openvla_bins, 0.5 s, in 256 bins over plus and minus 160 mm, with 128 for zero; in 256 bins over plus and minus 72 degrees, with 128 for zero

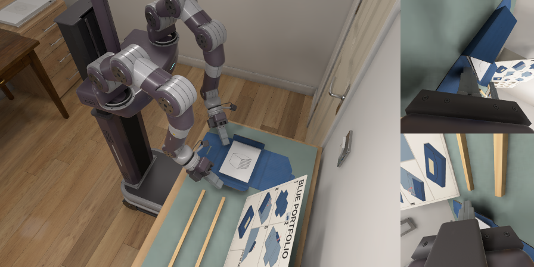R 69 186 1061, 73 63 26, -54 30 79, 0. L 107 37 1222, 31 95 1, 20 -6 -98, 0. Base. Camera 1012, -2 -62 -79

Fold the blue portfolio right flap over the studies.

129 124 127 128 128 128 0 128 128 128 128 128 128 0 128 128 128
